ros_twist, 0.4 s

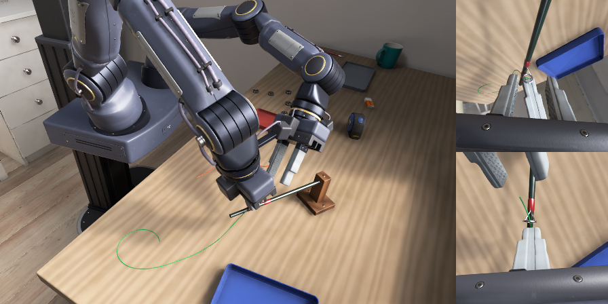R 490 -370 853, 21 27 -94, 79 -61 0, 0. L 528 -309 880, -19 -67 -72, 74 -58 34, 33. Camera 531 -775 1300, -18 76 -63, 96 28 6

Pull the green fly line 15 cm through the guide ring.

right_twist: {linear: {x: 0.000, y: 0.000, z: 0.000}, angular: {x: 0.00, y: 0.00, z: 0.00}}
right_gripper: {position: 0.000}
left_twist: {linear: {x: -0.021, y: -0.019, z: -0.018}, angular: {x: -0.08, y: -0.09, z: 0.06}}
left_gripper: {position: 0.022}
